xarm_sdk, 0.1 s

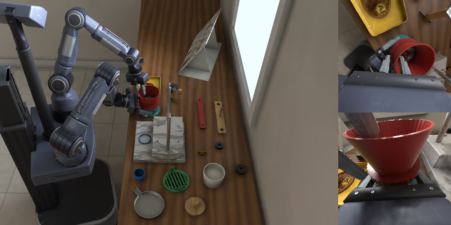R 493 86 34, 93 -14 -34, -15 -99 0, 99. L 457 121 114, 15 -14 -98, 72 -66 21, 26. Base. Camera 201 -1245 1396, 20 66 -72, 96 -26 3
right.set_servo_cartesian([492.6, 85.7, 33.6, 179.5, -70.1, -8.0])
right.set_gripper_position(766)
left.set_servo_cartesian([457.2, 120.9, 114.2, 168.1, -0.1, 47.2])
left.set_gripper_position(198)
base.move(0.0, 0.0, 0.0)

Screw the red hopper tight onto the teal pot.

right.set_servo_cartesian([492.7, 85.5, 33.6, 179.8, -70.1, -8.3])
right.set_gripper_position(655)
left.set_servo_cartesian([455.9, 119.4, 114.4, 168.1, 0.0, 48.7])
left.set_gripper_position(0)
